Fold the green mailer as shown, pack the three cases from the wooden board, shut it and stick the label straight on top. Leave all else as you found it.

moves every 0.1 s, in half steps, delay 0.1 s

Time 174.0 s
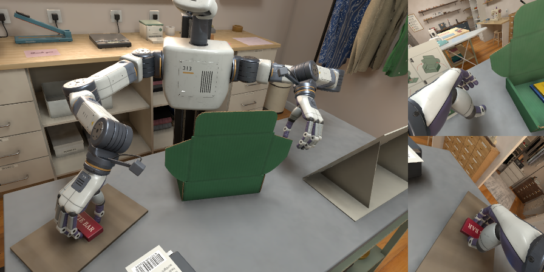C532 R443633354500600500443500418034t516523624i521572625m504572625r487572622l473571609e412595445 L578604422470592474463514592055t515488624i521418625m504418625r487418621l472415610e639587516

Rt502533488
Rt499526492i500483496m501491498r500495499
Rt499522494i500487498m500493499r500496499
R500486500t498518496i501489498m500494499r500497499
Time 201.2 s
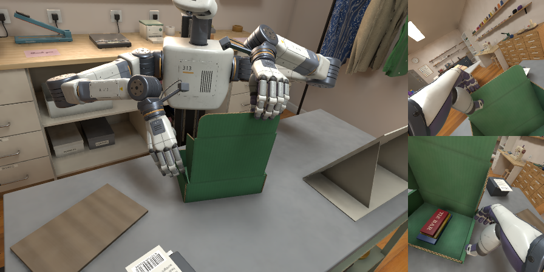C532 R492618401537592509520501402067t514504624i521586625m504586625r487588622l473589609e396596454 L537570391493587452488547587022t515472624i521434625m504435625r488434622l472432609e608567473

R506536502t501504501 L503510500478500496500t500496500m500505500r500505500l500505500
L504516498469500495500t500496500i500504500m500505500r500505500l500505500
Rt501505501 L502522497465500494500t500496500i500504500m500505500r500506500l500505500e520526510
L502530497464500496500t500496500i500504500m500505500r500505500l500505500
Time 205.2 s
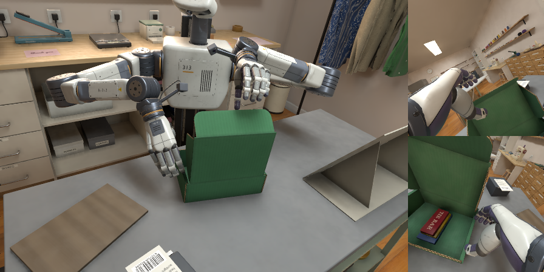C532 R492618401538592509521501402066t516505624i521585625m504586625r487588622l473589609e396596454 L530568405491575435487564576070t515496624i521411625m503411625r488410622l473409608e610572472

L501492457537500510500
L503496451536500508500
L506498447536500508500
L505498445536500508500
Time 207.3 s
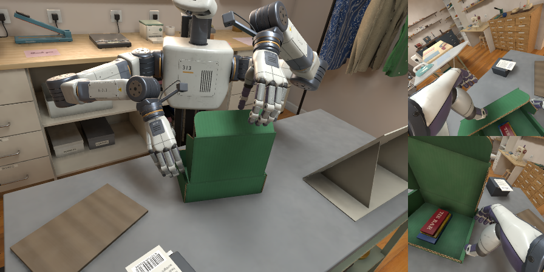C532 R492618401538592509521501402066t516505624i521585625m504586625r487588622l473589609e396596454 L531567387479597486482511598070t515496624i521411625m503411625r488410622l473409608e593566463

L498552520508502503500
L493542530506500502500
L490536542504500501500
L489534546
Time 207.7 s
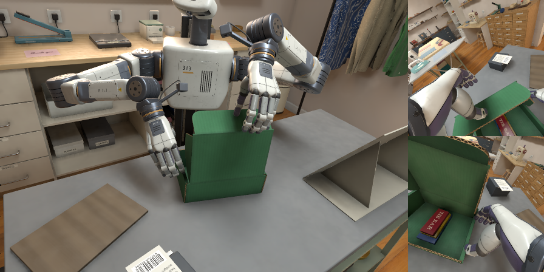C532 R492618401538592509521501402066t516505624i521585625m504586625r487588622l473589609e396596454 L529575394478597489482507598070t515495624i521411625m503411625r488410622l473409608e597570464

L489536546504500501500
L490540542
L489544539504500501500
L490548537t500502500
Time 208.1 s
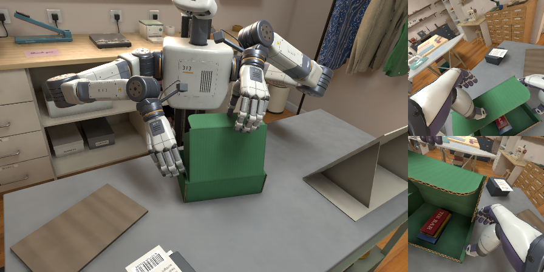C532 R492618401538592509521501402066t516505624i521585625m504586625r487588622l473589609e396596454 L527581403478597490482506598069t515495624i521411625m503411625r488410622l473409608e600572465

L491550533504500501500
L493552527504500501500
L496552519506500502500e512520504
L498554513506500502500e514520505
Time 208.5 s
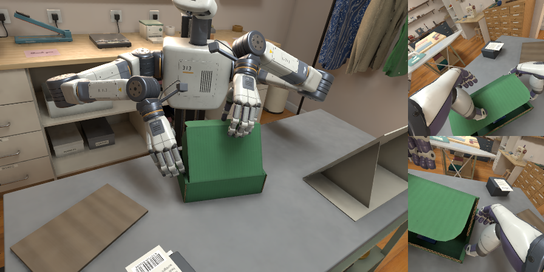C532 R492618401538592509521501402066t516505624i521585625m504586625r487588622l473589609e396596454 L524590410477597492482504598071t515497624i521411625m503411625r488410622l473409608e603577466

L500550507504500501500
L499548502
L501546496t499498500
L503544492t499496500
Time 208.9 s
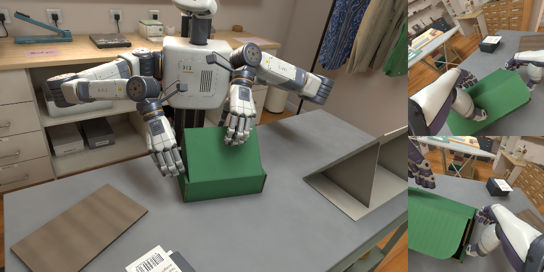C532 R492618401538592509521501402066t516505624i521586625m504586625r487588622l473589609e396596454 L524599413477597495482501598074t515500624i521411625m503411625r488410622l473409608e605581467

L505542489496500499500
L506540485491500499500t499493501
L506538485487500498500t499492501
L505536489483500496500
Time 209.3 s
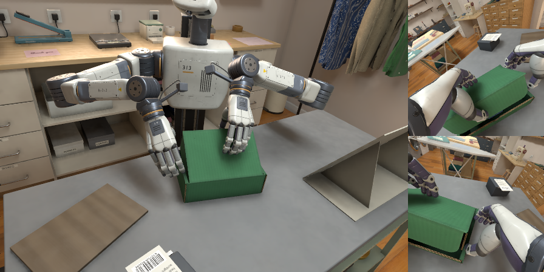C532 R492618401538592509521501402066t516505624i521586625m504586625r487588622l473589609e396596454 L524606412477597492482504598075t515501624i521411625m503411625r488410622l473409608e606585467

L503534495481500496500t499489501
L500532503482500497500t499490501
L500530507487500498500t500494501i500502500m500502500r500506500l500506501
L500526510491500499500t500493500i500505500m500504500
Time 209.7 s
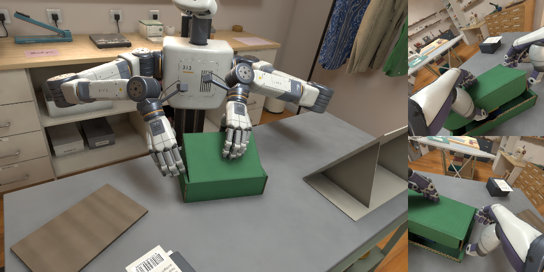C532 R492618401538592509520501402065t516505624i521586625m504586625r487588622l473589609e396596454 L524611413480596480483517597073t515498625i521411625m504409625r488410622l473409608e608589469

Re500510500 L503522512504500501500t500493500i500504500r500501500e507500505
L506514516515500503500m500505500r500501500
L505510523518498503500
L501510530517498504500t500492500i500502500m500508500r500501500
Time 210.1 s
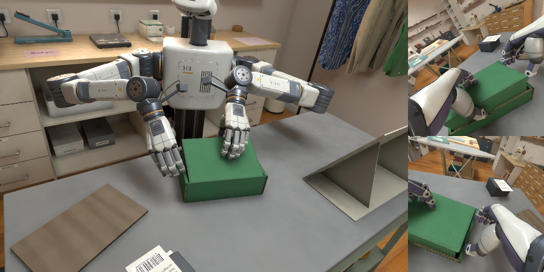C532 R492618401538592508521501402065t517505624i522585625m504586625r487588622l473589609e396596454 L524613417479596481483515597070t515495624i521414625m504406625r488408621l473415609e609589470

L496510534513500502500t500492500m500506500r500501500l500499500
L492508531510500503500t500505500i500496500m500503500l500494499
L493506520
L498506506
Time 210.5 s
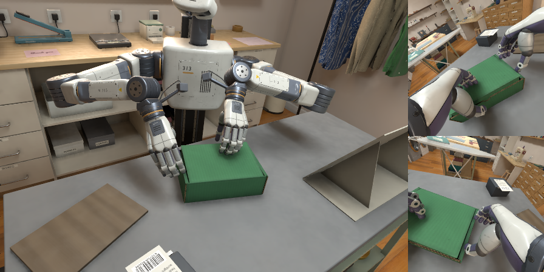C532 R492618401538592508520501402065t517505624i522585625m504586625r487588622l473589609e396596454 L523614425478597488482508598067t515493625i521412625m504410625r488410622l473409609e609589470

hold
hold
R503520500 L500512507498502499500m499503501
R497506498 L499518522496504499500m499504501
R482490494 L496522529493504500500
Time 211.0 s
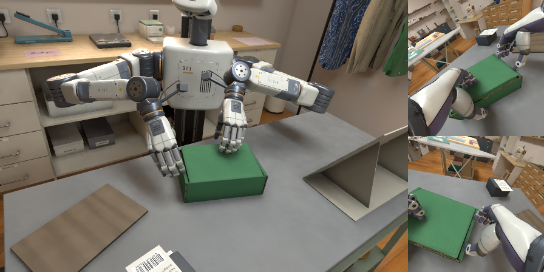C532 R492618401538592509521501402065t517505624i522586625m504586625r487588622l473589609e396596454 L523615426478597487483509598071t515496625i521411625m504409625r488410622l473409608e610590470

R465474490 L497520528493504500500
R458454487497500500500t499500500i500501500m500501500 L495522521491502499500
R460446484496500499500t499507500i500493500m500494500r500495500l500496500 L497522515494500498500
R471458472485496497500t500513500i500487500m500488500r500489500l500490500 L497520508498500499500m500503500
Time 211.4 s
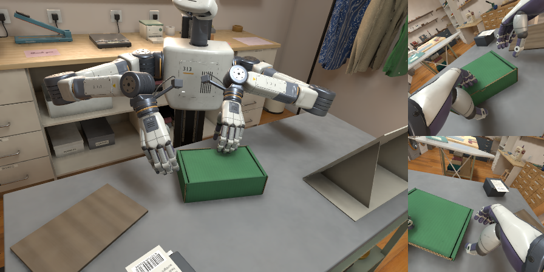C532 R487613400537593509520501402064t515507624i521586625m504586625r487588622l473589609e393594456 L522618430478596482485515598070t515496625i521411625m504410626r488410622l473409608e611592471

R480480456475494497500t500513500r500489500 L498512499t500496500i500505500m500508500r500505500l500506501
R485500445467494494500t500511500i500488500m500488500r500488500e482512514 L500490483509500501500m500512500e500484497
R487504442463492493500t500508500i500495500m500495500r500494500l499493499 L503468468515498503500t500496500i500505500m500511500l500505500
R489506443463492493500t500502500i500495500m500495500r500494500l499496500 L508454461516502502500t500496500i500504500m500505500r499505500l500502500
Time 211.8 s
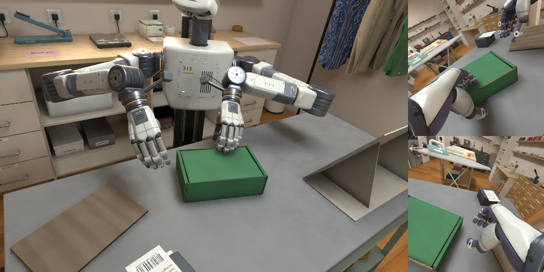C532 R482608390540592494524483404035t515521624i521571625m504572625r487574622l473579609e389595459 L522618429479596482484515598063t515493625i521415625m504415625r488414621l473414609e610590470

R489508443461492492500t500502500i500498500r500496500l500496500 L513452465513508499500t500496500m500501500
R490508441461492492500m500499500l500496500 L521466471509518494500t500501500i500501500
R490510441461492492500t501511498i500494499m500497499 L527480475506528492500t500495500i500503500m500503500r500501500
R490512439461492492500t500502500i500498500m500499500 L532490479504534491500t500498500i500500501m500501500
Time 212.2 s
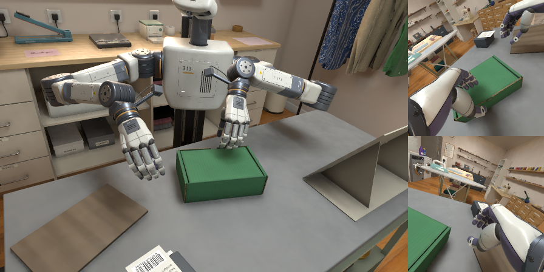C532 R480609378545585473528458414029t515524624i521568625m504569625r487569622l473573609e388601461 L525610423480598492493507599058t515490625i521418625m504417625r487417621l473416609e612586472

R490516439461492492500t501509498i500495499m500497499 L534494480504536491500t500494500i500503500m500501500
R489518436463492493500t499496501i500503501m500501501 L534496480505536489500t500501500i500499500m500499500
R489522433463492493500 L533494482504536488500t500501500
R488526430461492492500 L533494482503536490500
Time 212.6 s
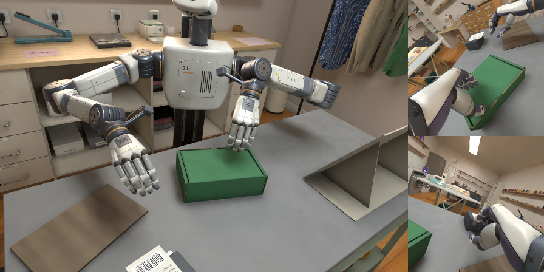C532 R478611364550574455530436429022t516529623i521565625m504568625r487569622l473571609e390606460 L532609419486599500518503598053t515487625i521420626m504418625r487418621l473416609e617587476

R490528429461492492500 L534496483503538490500
R488528425463492490500 L534496483505538489500
R486524423461492492500 L533494482505538489500e505492506
R483524424461492492500 L533494482505538489500
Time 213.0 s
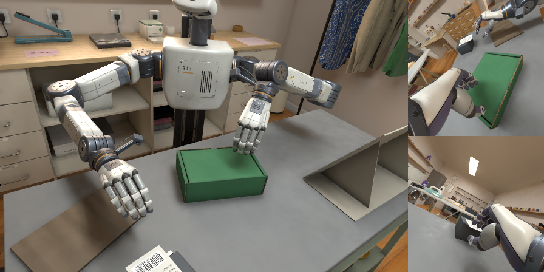C532 R476616349557557441530419450027t515526624i521568626m504569625r487569622l473571609e396600454 L539607416494600505542498591055t515488625i521419626m504418625r487418621l473416609e618587478

R487528432463492493500 L533496482503538490500
R493518455476494495500 L532496483503538490500
L532496483504538488500
L532494483504538488500
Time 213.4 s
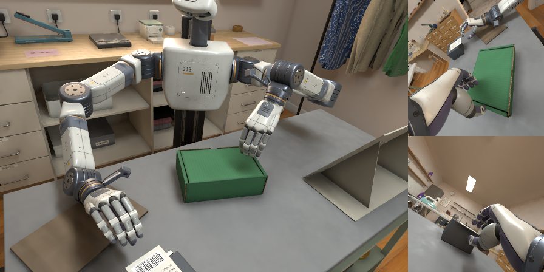C532 R474620338562542434529409469027t515526624i521568626m504569625r487569622l473571609e407603448 L546607413503600508564492576055t515488625i521419626m504418625r487418621l473416609e617587477

L529492487503536490500
L520496490502522494500
R501502498
hold
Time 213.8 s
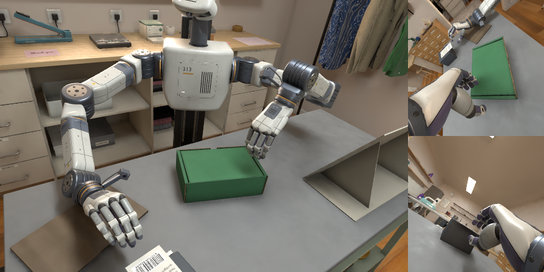C532 R474619338562542434529409469027t515526624i521568626m504569625r487569622l473571609e407603448 L551605410511599508577486562055t515488625i521419626m504418625r487418621l473416609e616586475

hold
hold
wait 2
L500498503
L498498506501500498500
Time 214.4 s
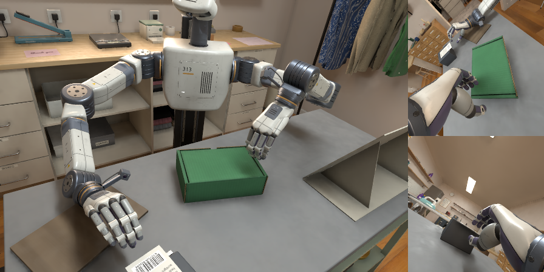C532 R474619338562542434529409469027t515526624i521568626m504569625r487569622l473571609e407603448 L551605410511599508577486562055t515488625i521419626m504418625r487418621l473416609e616586475

L499498504
hold
hold
R511500488 L500500500
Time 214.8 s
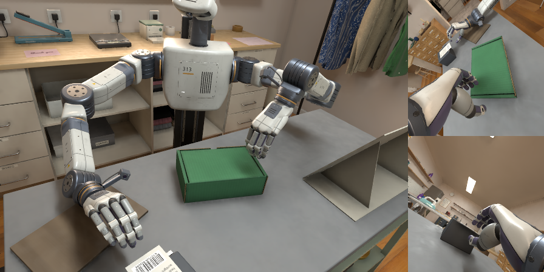C532 R474619338562542434529409469027t515526624i521568626m504569625r487569622l473571609e407603448 L551605411511599509577486562055t515488625i521419626m504418625r487418621l473416609e616586475

R522500476500502500500
R529502469
R528502468
R528502468
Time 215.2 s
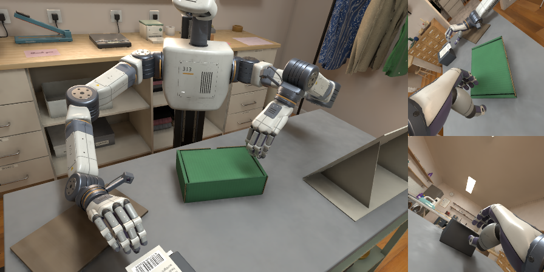C532 R478620333562542434529409469027t515526624i521568626m504569625r487569622l473571609e415603445 L551605411511599509577485562055t515488625i521419626m504418625r487418621l473416609e616586475

R527502473
R518502481
hold
hold
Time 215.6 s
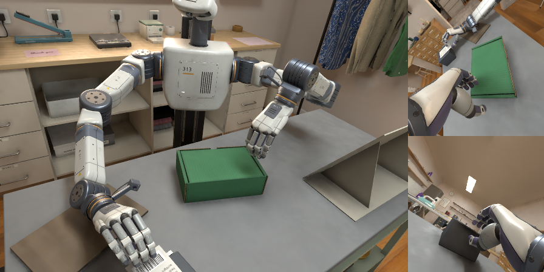C532 R483620329562542434529409469027t515526624i521568626m504569625r487569622l473571609e423604442 L551605411511599509577485562055t515488625i521419626m504418625r487418621l473416609e615586475

Rt500505500i500493500m500495500r500494500l500495500
hold
Ri500493499m500494499r500494499l500495500
Rt500504500i500493499m500494499r500494499l500495500
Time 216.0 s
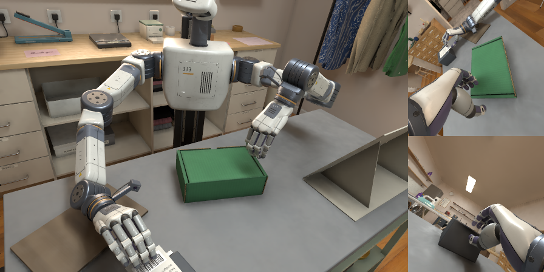C532 R483620329561542433529409469018t515530624i521562626m504564626r487564622l473567609e423604442 L551605411511599509577486562055t515488625i521419626m504418625r487418621l473416609e616586475

Rt500503500i500494500m500495500r500494500l500495500
Rt500504500m500496500l500495500
Rt500504500i500495500m500496500r500495500l500494500
Rt500504500i500497500m500495500r500494500l500495500
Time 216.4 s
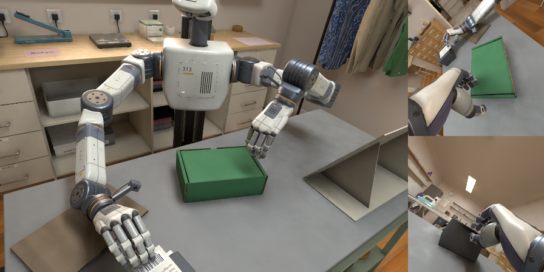C532 R483620329561542433528409469009t515534624i521556626m504559625r487558622l473561609e423604442 L551605411511599509577486562055t515488625i521419626m504418625r487418621l473416609e616586475

Rt500504500i500499499r500494500l500494500
Rt500504500i500500499m500495500l500495500
R500500500t500504500m500499500r500499500
R500488500t500504500
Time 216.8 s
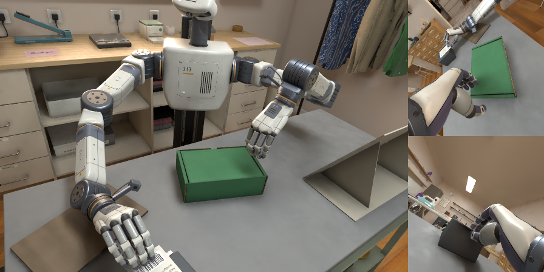C532 R483620329561542433528409469002t515538624i521555625m504555625r487553622l472555609e423604442 L551605411511599509577486562055t515488625i521419626m504418625r487418621l473416609e616586475

R500474500t500502499i500499500m500498499r501498499l500497500
R500458500t500506498i499497499
R500450500t501509496i499495498m501496498r501497499
R499440502t501510496
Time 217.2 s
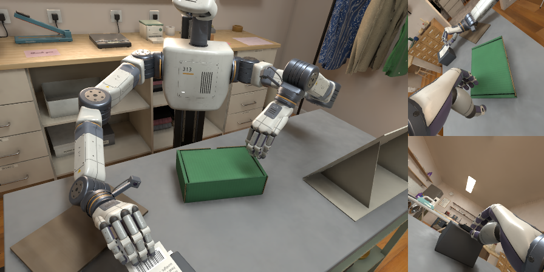C532 R483614328561542433529409469000t515541624i521554625m504553625r488551622l472551610e421600442 L551605411511599509577486562055t515488625i521419626m504418625r487418621l473416609e616586475

R500434500i500495499
R500432500m500497499
R500434500i500495498
R500456500t500507498
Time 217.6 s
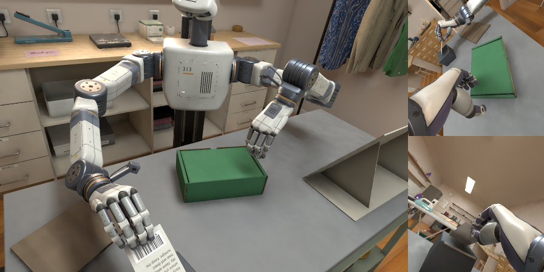C532 R483601329561542433529409469000t516542623i521554625m504553625r488550621l473551609e419593443 L551605411511599509577486562055t515488625i521419626m504418625r487418621l473416609e616586475

hold
R500500500
hold
hold
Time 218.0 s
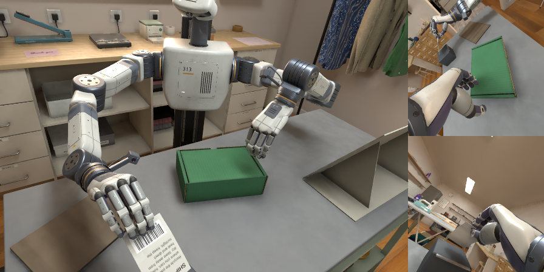C532 R483598329561542433529409469000t515542623i521554625m504553625r488550621l473551609e418592443 L551605411511599509577486562055t515488625i521419626m504418625r487418621l473416609e616586475

R512490531506502509500
R525480565513504519500
R534468590519504526500
R536470597520504527500
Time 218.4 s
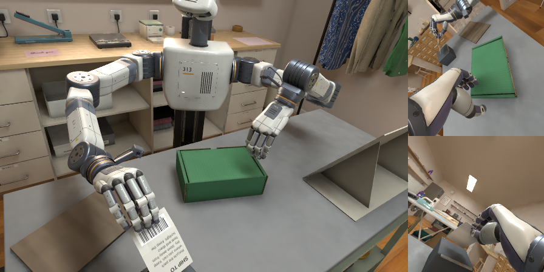C532 R486595336556551435535414463000t515542623i521554625m504553625r488550621l473551609e407587447 L551605411511599509577485562055t515488625i521419626m504418625r487418621l473416609e616586475

R542478596517506524500
R542484596515506520500
R539492597511508515500
R538492598506512509500
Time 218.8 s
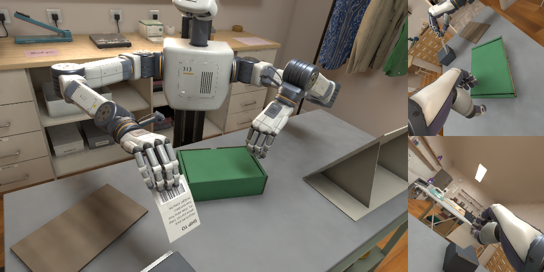C532 R493591356545566439545425452000t515542623i521554625m504553625r488550621l473551609e399588452 L551605411511599509577486562055t515488625i521419626m504418625r487418621l473416609e616586475

R538500598499516504500
R538504598494518498500
R538510598490520493500
R538514598487520488500
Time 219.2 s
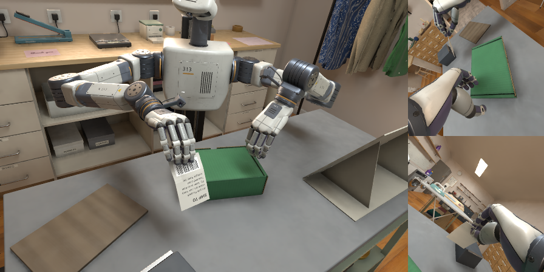C532 R500591375536565434541425449000t515542623i521554625m504553625r488550621l473551609e398600453 L551605411511599509577486562055t515488625i521419626m504418625r487418621l473416609e616586475

R539516600485520487500
R541516598485520487500e545556488
R541516598487522488500e556550484
R542518599487522488500m500496498e571550480
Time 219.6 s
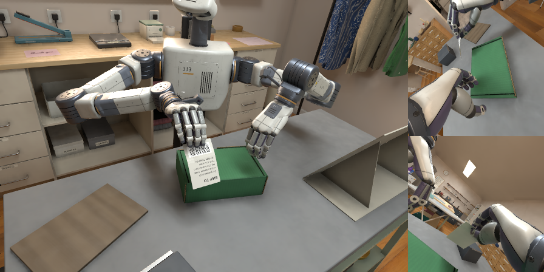C532 R506593392532556424529417451000t515542623i521554625m504553625r488550621l472551609e403609451 L551605411511599509577485562055t515488625i521419626m504418625r487418621l473416609e616586475

R542520599487520488500e586554480
R541522594487520491500e590550481
R541530576490516493500
R541540559493512495500
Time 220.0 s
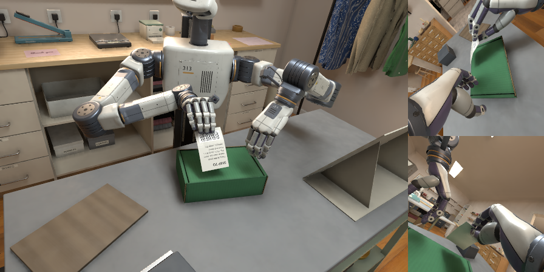C532 R513595411525546415514411456000t515542623i521554625m504553625r488550621l472551609e418619448 L551605411512599509577485562055t515488625i521419626m504418625r487418621l473416609e616585475

R542552535497506498500
R537558517e539532508
R525546506
R513522502499500502500
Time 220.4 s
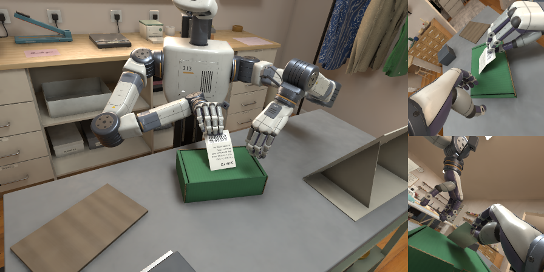C532 R521605419522542412509409459000t515542623i521554625m504553625r488550621l473551609e430628449 L551605411511599509577485562055t515488625i521419626m504418625r487418621l473416609e616585475

R503504500
R500500500
hold
R500504500
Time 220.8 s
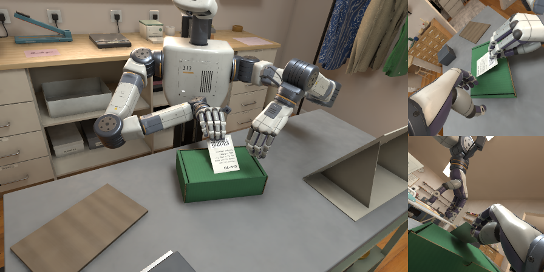C532 R521607419521542412510409459000t515542623i521554625m504553625r488550621l473551609e431628449 L551605411511599509577485562055t515488625i521419626m504418625r487418621l473416609e616585475

R500514500500498500500
R498524499
R497528498500498500500
R498528499500498500500
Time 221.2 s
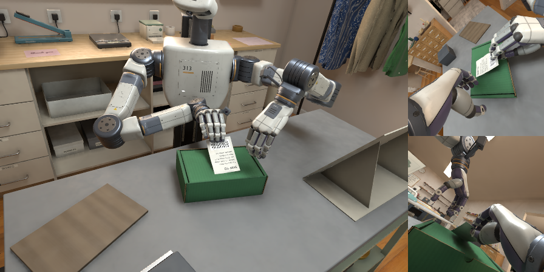C532 R521610419522542412510409459000t515542623i521554625m504553625r488550621l473551609e429630450 L551605411511599509577486562055t515488625i521419626m504418625r487418621l473416609e616585475

R498528499500496500500
R497524500e488504503
hold
R500504500
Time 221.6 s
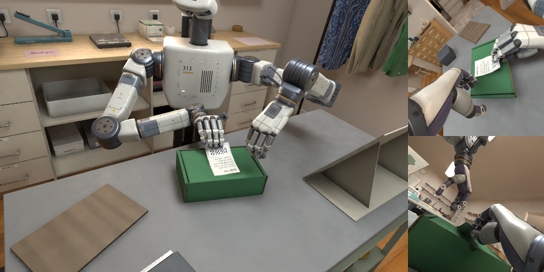C532 R521615419524542412511409460000t515542623i521554625m504553625r488550621l473551609e427632451 L551605411511599509577486562055t515488625i521419626m504418625r487418621l473416609e616585475

hold
hold
L463510483
L428520466
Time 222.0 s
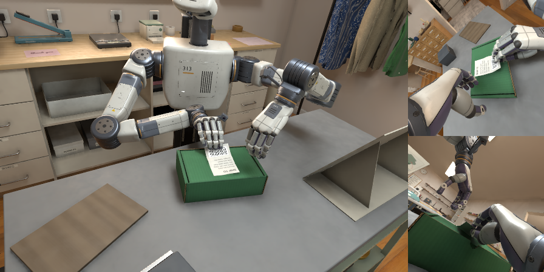C532 R521615419524542412511409460000t515542623i521554625m504552625r488550621l473551609e427632451 L551605411511599509577486562055t515488625i521419626m504418625r487418621l473416609e614585474

L410530458500502500500
L424530462
L447532474
L470534486
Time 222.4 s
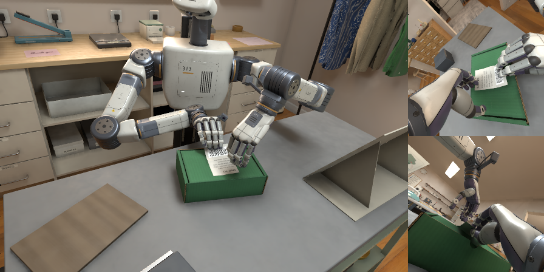C532 R521615419524542412511409460000t515542624i521554625m504552625r488550621l473551609e427632451 L536610404512599509577485562055t515488625i521419626m504418625r487418621l473416609e605587467

L486538495
Rt500505499i500496499m500497499 L495536497e507514505
R500498500t500502500i500499500m500499500 L498526499
Rt500499500i500502500m500501500r500501500l500501500
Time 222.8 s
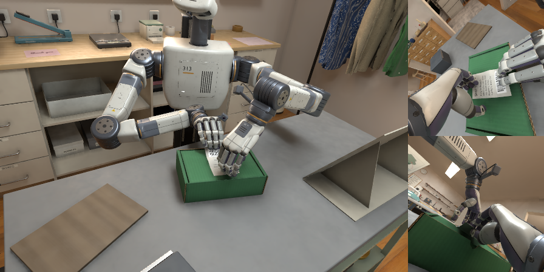C532 R521615419524542412511409460000t515541624i521553625m504553625r488550621l473551609e427631451 L532616402511599508577486562053t515488625i521420625m504420625r487418621l473416609e603589465

Rt500497499i500504500m500503499r500504500l500504500 Li500498500
Rt500495499i500506500m500505499r500506500l500505500
Rt500488500i500509501m500512500r500513500l499513500 Li500497501m501497501
Rt500487501i500508501m500510501r500511500l500510500 L504516501i500496501
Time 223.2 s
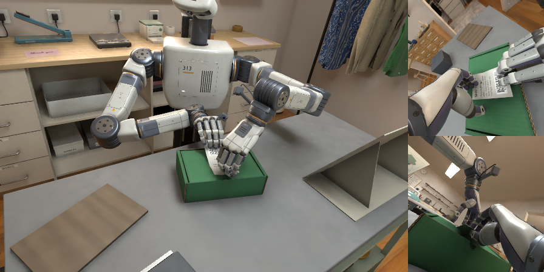C532 R521615419524542412511409460003t515538624i521557625m504555624r488553621l473554609e427631451 L532616402510599507577488562053t515488625i521421625m504420625r487418621l473416609e603589465

Rt500488500r500509500
Rt500492500i500503500l500506500 Li500495500m500496501
hold
Li500495500
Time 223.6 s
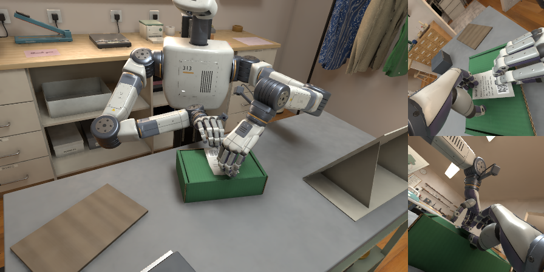C532 R521614419524541412511409460022t516527624i521565625m504565625r488565621l472566609e427631451 L532616402510599507578488562054t515488625i521420625m504419625r487418621l473416609e604589465

R500502500t499495501r499501500
R500502500 Li500495501
R500500500t499496501 Lm500496502
Li500494501
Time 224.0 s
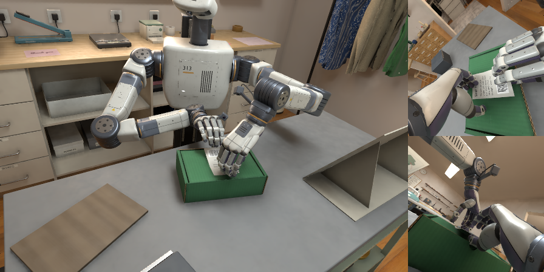C532 R521614419524541412511409460024t515526624i521565625m504565625r487566621l472568610e427631451 L532616402510599507578488562054t515488625i521419625m504419625r487418621l473416609e604589465

R499500509t499497501
R494500518t499498500 Li500494500
R491500526503498500500t499499500
R489498526t499500500
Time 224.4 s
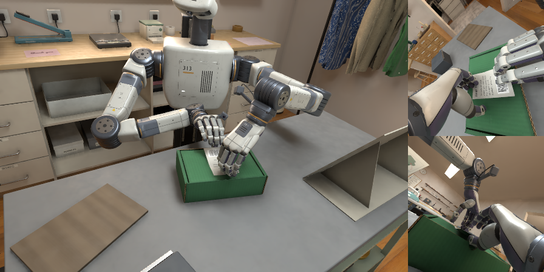C532 R520614422524542412511409460025t515525625i521565625m504565625r487566621l472568610e427632451 L532616402510599507578488562055t515488625i521418626m504419625r487418621l473416609e604589465

R486494512504494501500t500502500 Lm500496501
R480488500508488503500t501503500
R468480487511480505500t501503500e427458502 L501518498
R459474475514474508500t501496500i500506500m500507500r500506500l500507500e402440506
